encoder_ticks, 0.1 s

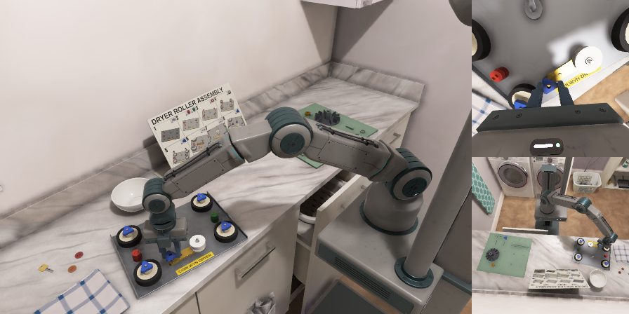R joints -55 57 0 63 1 60 95, 440 540 52, -1 0 -100, -65 -76 0, 29. Torso joints 605. Base. Camera -138 802 821, 60 -55 -59, -70 -72 -4
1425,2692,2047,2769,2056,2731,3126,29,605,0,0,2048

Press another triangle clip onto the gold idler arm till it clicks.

1429,2695,2049,2774,2058,2721,3123,0,605,0,0,2048
